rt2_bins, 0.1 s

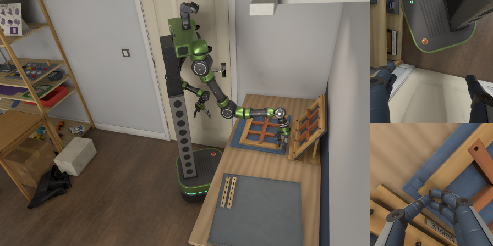R 537 -481 844, -11 9 -99, -35 93 12, 0, tips 0 -9 145, 12 8 147, -12 2 145. L 90 215 684, 7 -3 -100, -92 39 -7, 126, tips 0 75 145, 12 -74 147, -12 -74 147. Base. Camera -142 -1860 2205, 2 80 -60, 98 -13 -13

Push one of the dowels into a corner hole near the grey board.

0 128 128 128 128 128 128 255 128 128 128 128 128 128 128 128 128 128 128 128 128 128 128 0 128 128 128 128 128 128 128 128 128 128 128 128
